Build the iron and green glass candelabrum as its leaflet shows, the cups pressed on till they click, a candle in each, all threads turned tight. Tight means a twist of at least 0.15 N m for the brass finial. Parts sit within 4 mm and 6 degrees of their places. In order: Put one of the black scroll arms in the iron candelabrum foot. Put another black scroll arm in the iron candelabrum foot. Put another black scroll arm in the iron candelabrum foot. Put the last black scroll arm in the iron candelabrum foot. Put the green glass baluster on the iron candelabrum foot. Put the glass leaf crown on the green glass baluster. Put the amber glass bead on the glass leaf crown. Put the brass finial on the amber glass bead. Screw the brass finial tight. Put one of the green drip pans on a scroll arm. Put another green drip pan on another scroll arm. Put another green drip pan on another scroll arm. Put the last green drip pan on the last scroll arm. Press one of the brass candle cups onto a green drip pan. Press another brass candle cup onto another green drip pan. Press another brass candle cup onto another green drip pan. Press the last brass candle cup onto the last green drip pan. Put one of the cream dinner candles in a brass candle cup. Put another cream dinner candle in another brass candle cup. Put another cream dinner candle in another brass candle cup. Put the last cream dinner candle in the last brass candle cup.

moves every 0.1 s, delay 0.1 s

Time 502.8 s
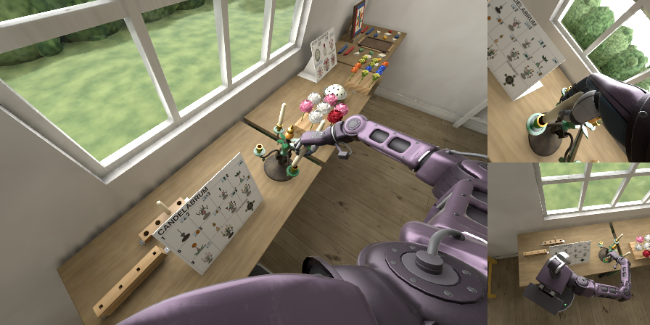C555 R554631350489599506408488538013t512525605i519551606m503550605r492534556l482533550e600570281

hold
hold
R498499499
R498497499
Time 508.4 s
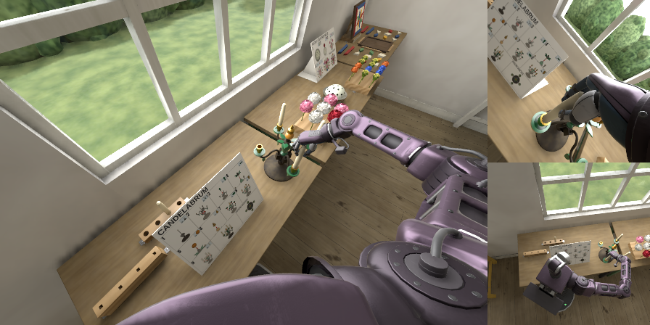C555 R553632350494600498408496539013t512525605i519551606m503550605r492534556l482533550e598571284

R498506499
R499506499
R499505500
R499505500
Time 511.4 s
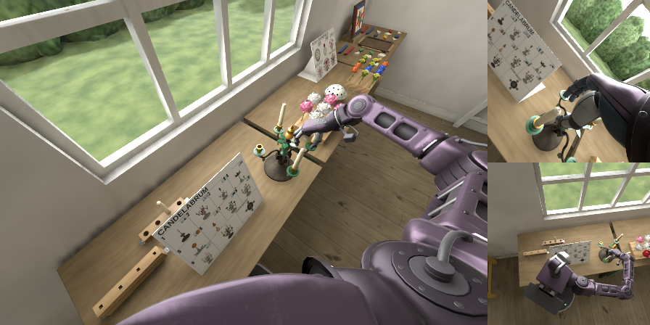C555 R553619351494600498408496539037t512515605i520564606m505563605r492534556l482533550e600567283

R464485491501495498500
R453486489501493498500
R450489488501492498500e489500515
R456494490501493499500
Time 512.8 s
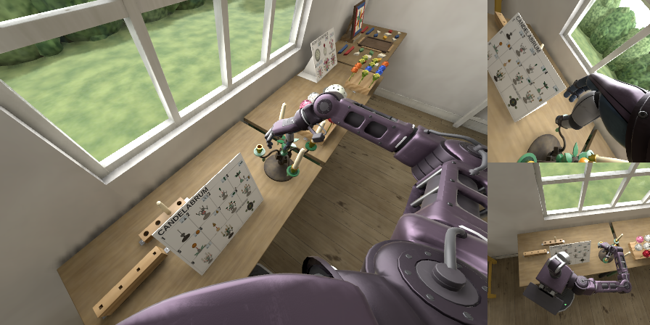C555 R528614345498600499404498527036t512515605i520564606m505563605r492534556l482533550e594568291

B500500520
B500500536
B499500550
B499500560
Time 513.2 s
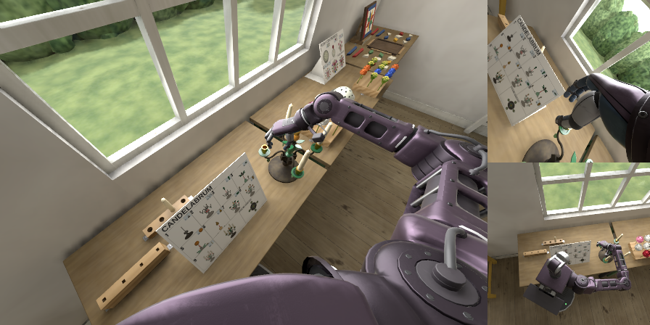C555 R528614345497600499404498527036t512515605i520564606m505563605r492534556l482533550e593568291

B499500568
B500500573
B499500576
B499500574
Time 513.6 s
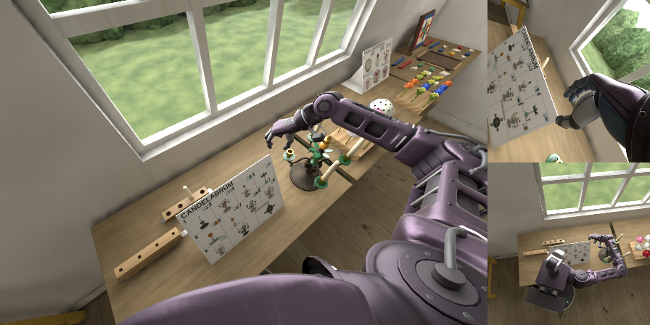C555 R528614345497600499404498527036t512515605i520564606m505563605r492534556l482533550e594568291

B499500569
B500500559
B500500549
B500500535
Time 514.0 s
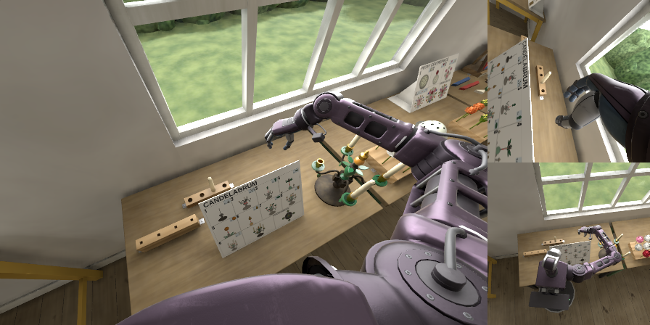C555 R528614345498600499404498527036t512515605i520564606m505563605r492534556l482533550e594568291

B500500520
hold
hold
hold
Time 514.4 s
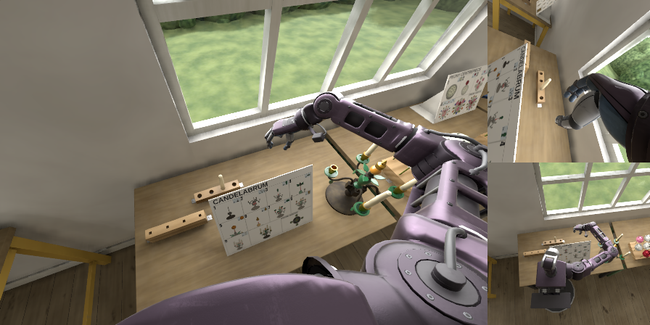C555 R528614345498600499404498527036t512515605i520564606m505563605r492534556l482533550e594568291

hold
hold
R490502500
R481507500
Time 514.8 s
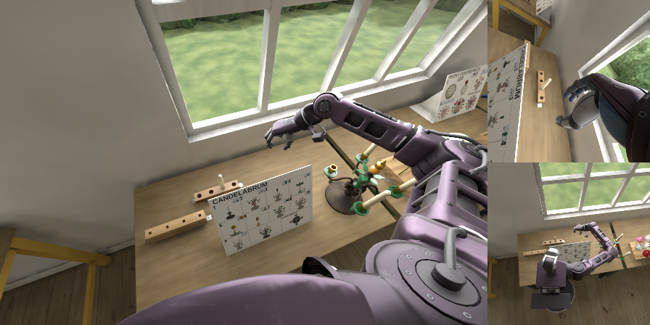C555 R528614345498600499404498527036t512515605i520564606m505563605r492534556l482533550e594568291

R468516501500499500500
R459526501500498499500
R451534501501497499500
R447539501501497499500
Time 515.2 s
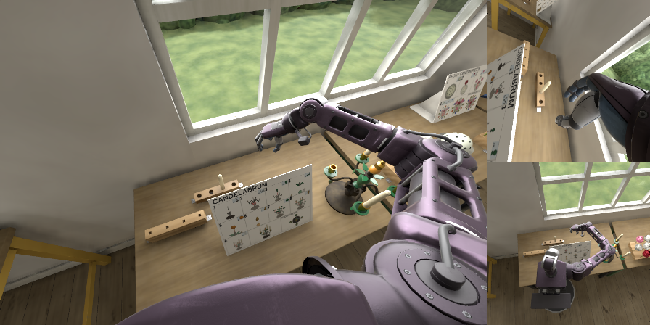C555 R518620346498600498403498526036t512515605i520564606m505563605r492534556l482533550e588572296

R447541502501497500500
R447542501501497499500
R447543501501497499500e453523514
R449542501501497499500
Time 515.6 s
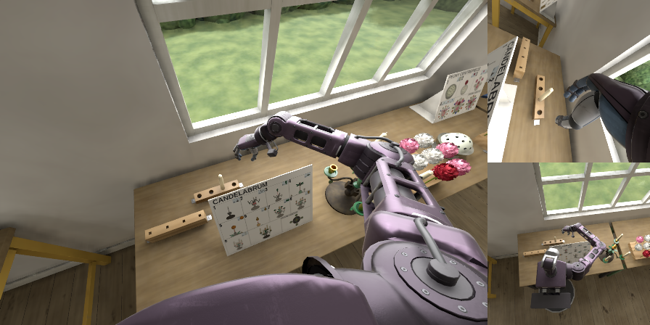C555 R498636347499600498402499522036t512515605i520564606m505563605r492534556l482533550e572583303

R452541501502497500500
R458538501502498500500
R466533500501498500500
R473527500
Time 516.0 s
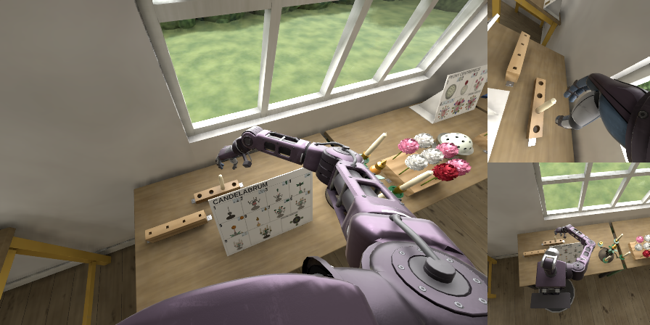C555 R481651348500600499402500518036t512515605i520564606m505563605r492534556l482533550e554591306

R481520500
R488515500
R494508500
R498503499501500499500
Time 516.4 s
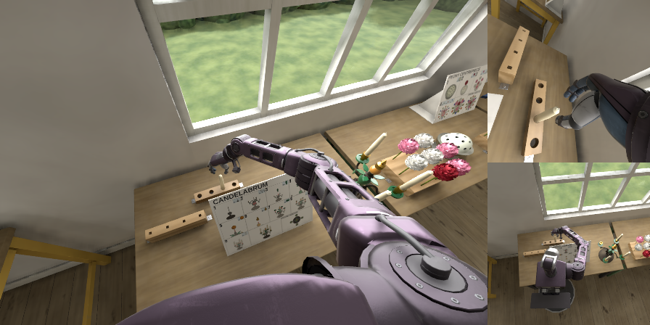C555 R472660348500600499401500517036t512515605i520564606m505563605r492534556l482533550e543595306

hold
hold
hold
hold
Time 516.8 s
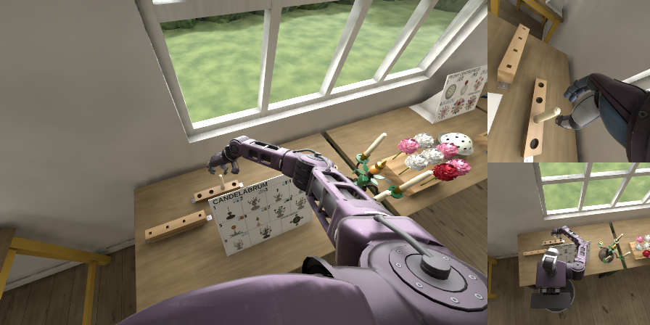C555 R472661348500600500401501517036t512515605i520564606m505563605r492534556l482533550e542595306

hold
R499507499
R499516500
R498526500
R498531500
R498533500
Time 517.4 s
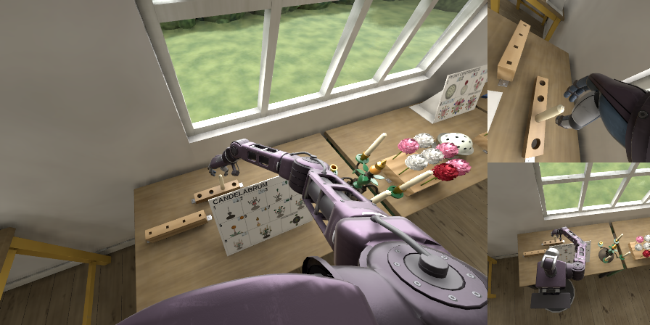C555 R472666349500600499401500517036t512515605i520564606m505563605r492534556l482533550e538598304

R499531499
R499524499501500500500
R499517499
R499508499
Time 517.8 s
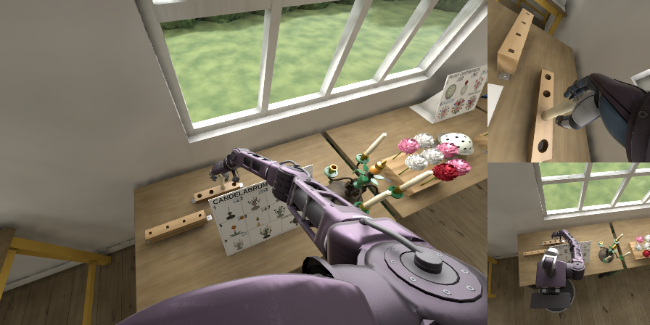C555 R472678349500600499401500517036t512515605i520564606m505563605r492534556l482533550e528601301

hold
hold
hold
hold
Rt501507500i498494500m498494500
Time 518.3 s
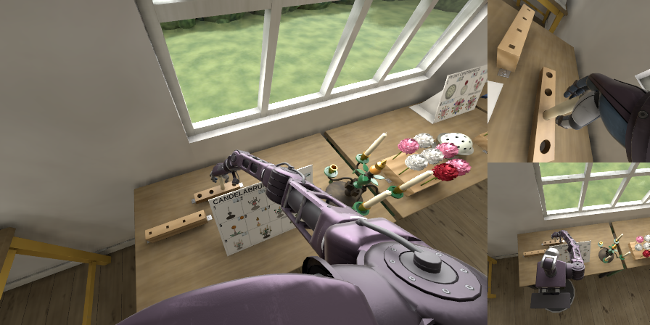C555 R472680349500600500401500517036t512515605i520564606m505563605r492534556l482533550e525602300

Rt501511500i499496501m498496501
Rt501511500i499496501m498496501
Rt501507500i500495500m499495500
Ri500494499m500494499
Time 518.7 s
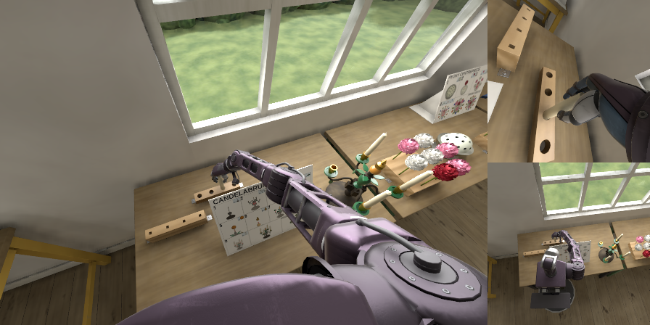C555 R472680349500600500401500517023t513524605i519560607m503559606r492534556l482533550e525602300

Ri500493499m500494499
Rt500502500i499494499m501494499
Rt500504499m501494499
Rt500506498m501494498
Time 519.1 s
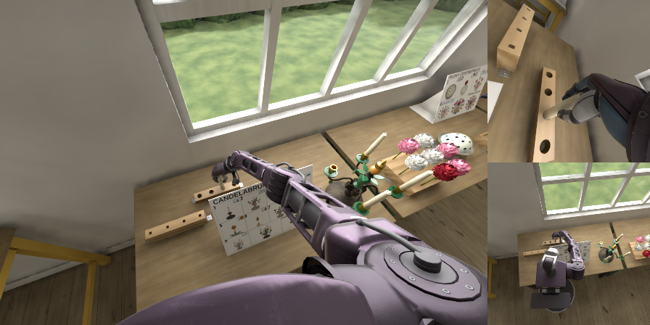C555 R472680349500600500401500517015t513525605i518554606m503552605r492534556l482533550e525602300

Rt500507498m500493498
Rt500509497m500494498
R499500499t500512497
hold
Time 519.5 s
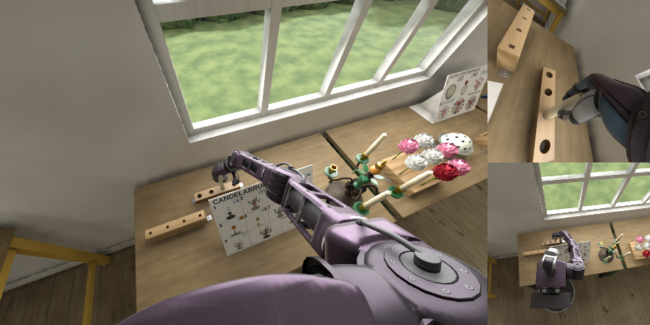C555 R472680349500600500401500517014t514525605i518554606m503549605r492534556l482533550e525602300

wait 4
R500500499
hold
hold
hold
R500496500
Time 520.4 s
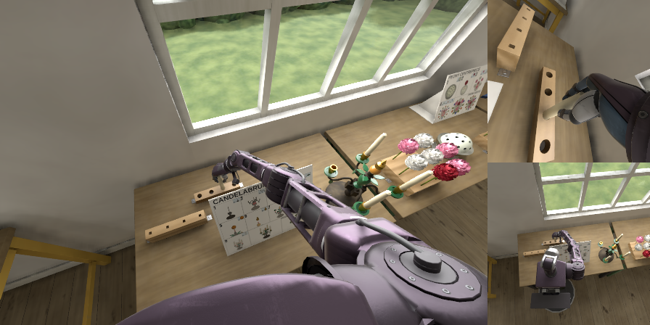C555 R472680349500600500401500517014t514526605i518554606m503550605r492534556l482533550e525602300

R500490499
R499485499
R499483498
R499480499e519492508
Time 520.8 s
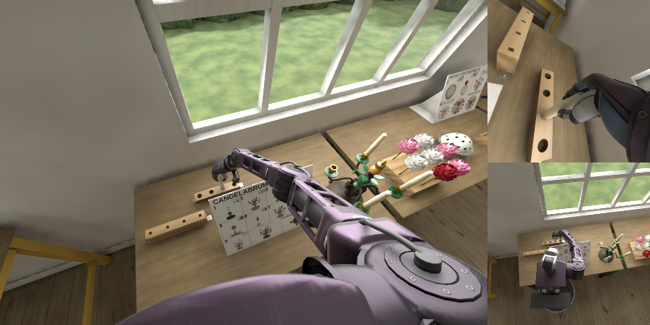C555 R472677349500600500401500517014t514526605i518555606m503550605r492534556l482533550e529601301

R500475499
R504466499
R511457499500501500500
R524449499
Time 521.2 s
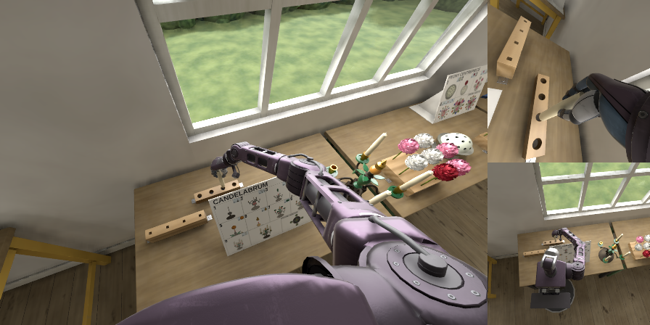C555 R473667349500600501401500517014t514526605i518555606m503550605r492534556l482533550e538598304

R536445499499502500500
R546446499499502500500
R552448500499503500500e557471497
R556452500499503500500e556470492
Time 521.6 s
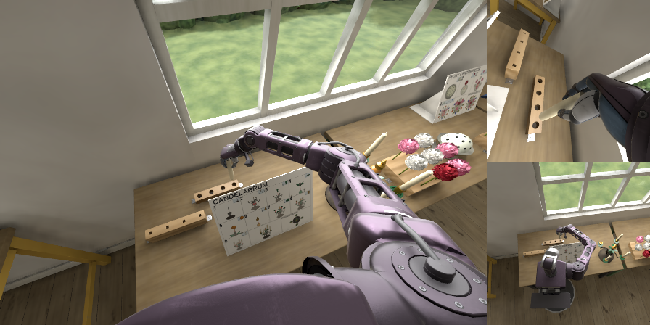C555 R487646349500600501402500520014t514526605i518555606m503550605r492534556l482533550e558589306

R558456500499503500500e552472487
R560459500499503500500e548475482
R561460501500503500500e545474479
R563464501500503500500e542475476
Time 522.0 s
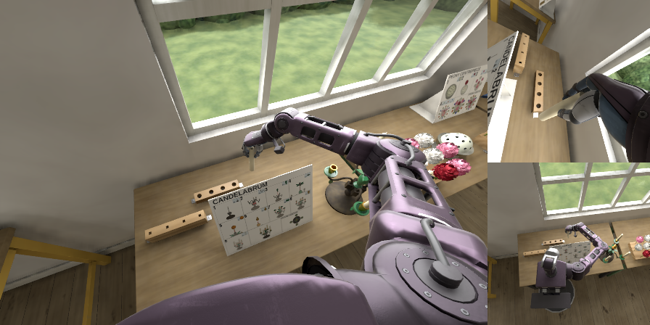C555 R509630349500600500403500524014t514526605i518555606m503550605r492534556l482533550e578579301

R564466501499504500500e539477473
R566468501499504500500e535478472
R567470501500504500500e530478474
R568474501500503500500e526480474
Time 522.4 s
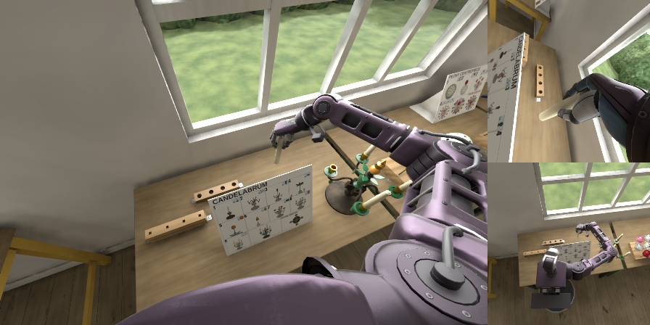C555 R534617349500600500404500529014t514526605i518555606m503550605r492534556l482533550e593569292

R569477501500503500500e522482475
R569482500499503500500
R571486501499504500500
R570494501500503500500
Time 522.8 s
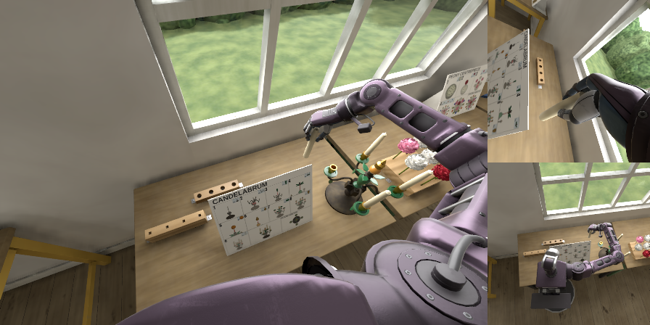C555 R561609349500600500406500533014t514526605i518555606m503550605r492534556l482533550e601562282

R569503501500503499500
R563517500500502499500
R553529500500502499500
R535536500500502499500
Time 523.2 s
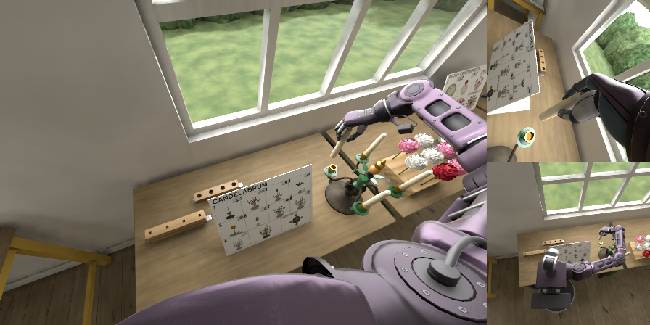C555 R587612350499600500407499536014t514526605i518555606m503550605r492534556l482533550e604561278

R520536500
R508530500
R503522499
R500512499
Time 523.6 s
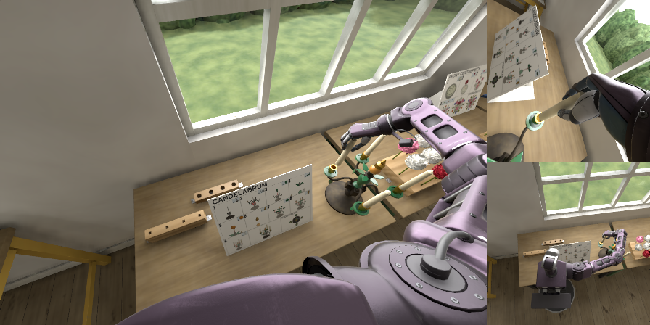C555 R595623350500600500407500538014t514526605i518555606m503550605r492534556l482533550e601566281

hold
hold
hold
hold
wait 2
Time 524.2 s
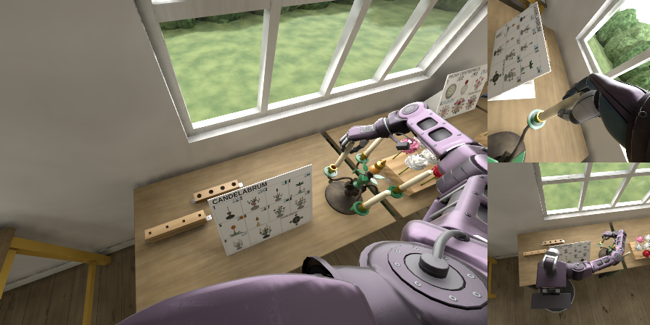C555 R595627350500600500407500538014t514526605i518555606m503550605r492534556l482533550e600568282

hold
R498499499
R498498499
R498498499
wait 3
R498502500
R497504500
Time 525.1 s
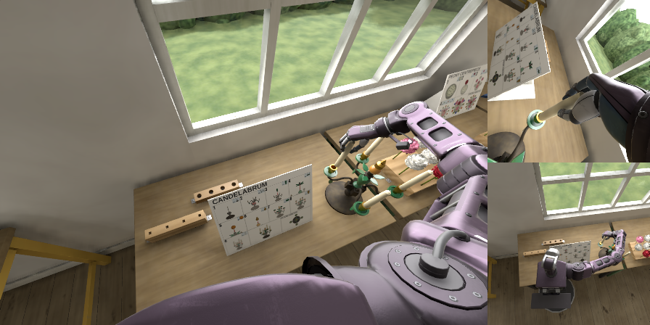C555 R595626350500600500407500538014t514526605i518555606m503550605r492534556l482533550e600568282

R496505500
R496505501
R496505501501500499500
R497505500
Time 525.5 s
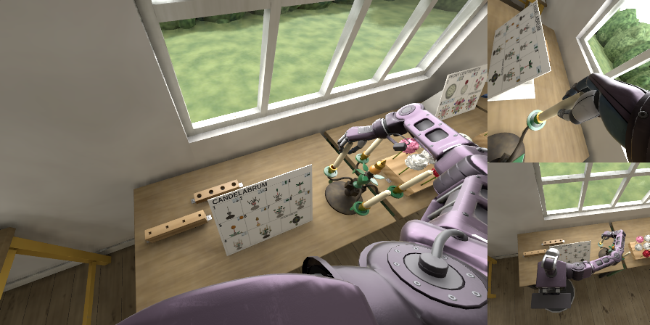C555 R594628350500600500407500538014t514526605i518555606m503550605r492534556l482533550e600569282

R498505499
R499505499
R499505499
R499505499
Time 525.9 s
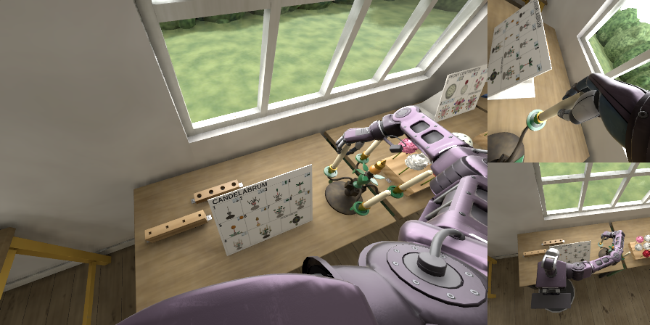C555 R594631351501600501407501538014t514526605i518555606m503550605r492534556l482533550e599570283

R498505499
R498505499
R499505499
R499506499
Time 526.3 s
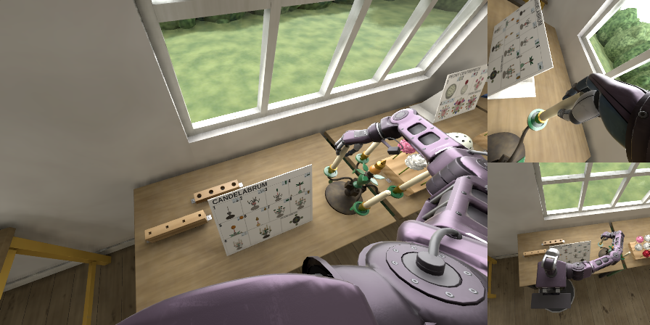C555 R594633351501600501407501538014t514526605i518555606m503550605r492534556l482533550e598571283

R499506498
R499506498
R499505499
R499505499e497500504
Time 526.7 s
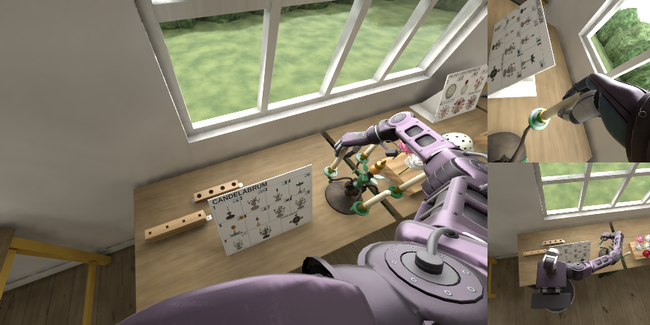C555 R594636351501600501408501538014t514526605i518555606m503550605r492534556l482533550e598572284

R498505499
R499505499
R499499499
R499498499
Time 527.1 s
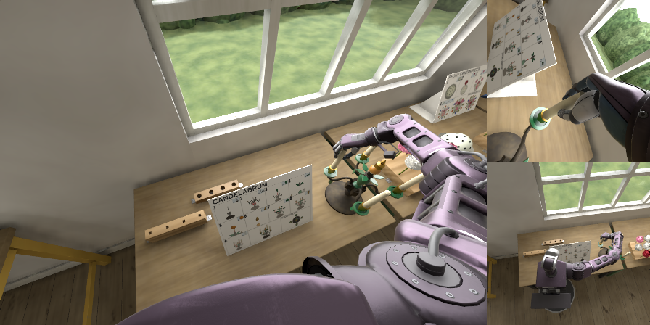C555 R594637351501600501408500538013t514526605i518555606m503550605r492534556l482533550e597572285

hold
hold
hold
hold
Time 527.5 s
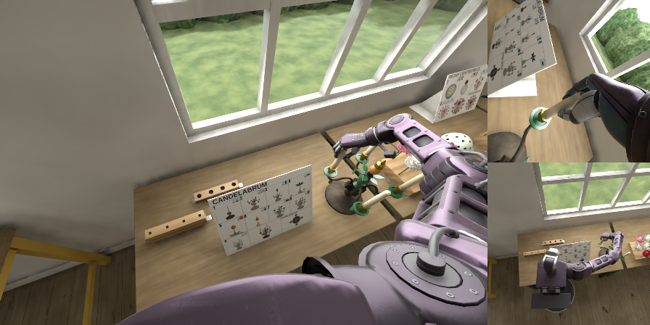C555 R594637351501600501407501538013t514526605i518555606m503550605r492534556l482533550e597572284

Rt498501499i500497499m500496498
R499498499t499500500i500499500m500498500
R499492499t500499500i500501500m500501500
R499484499t501499500i500504500m500504500
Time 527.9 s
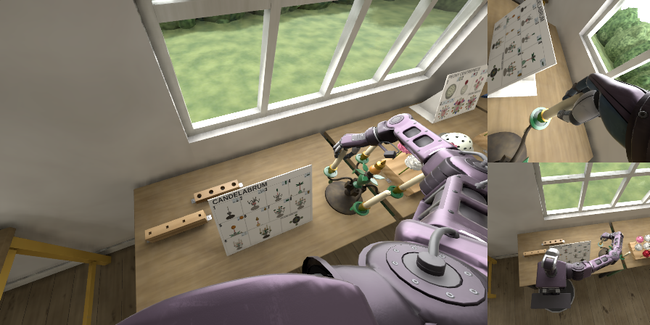C555 R594637351501600501407501538015t513524605i518554606m503549605r492534556l482533550e597572284

R498475499t501497500i499506500m500506500
R499469499t500490499i500510499m500513500
R499468499t499491499i501507499m501511500
R499470499t499494500m502507500
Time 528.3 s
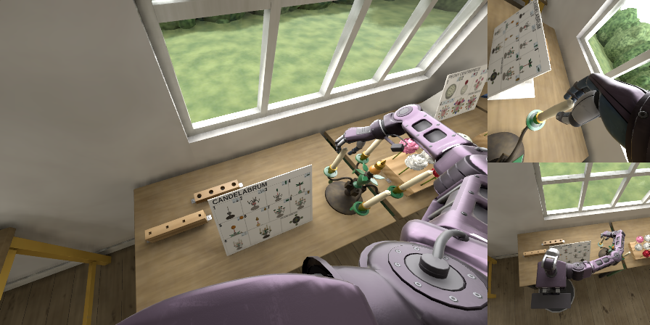C555 R594627351501600501407501538030t514518605i518563606m503559605r492534556l482533550e600568282

R498477499i502500500
R499484499
R499492499
R499496499
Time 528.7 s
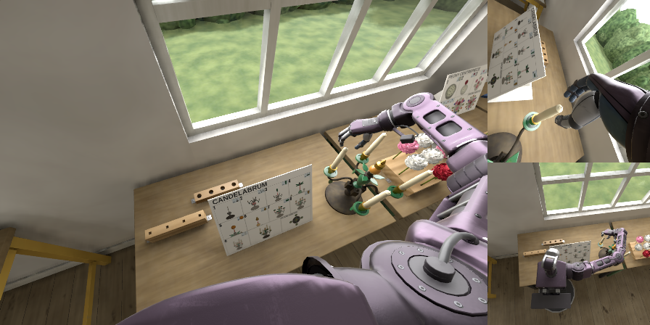C555 R594620351501600501407501538037t513514605i520564605m505563605r492534556l482533550e602565281

hold
hold
hold
R493492497500499500500t499489500i500511500m500512500
R485484494500496500500i500512500
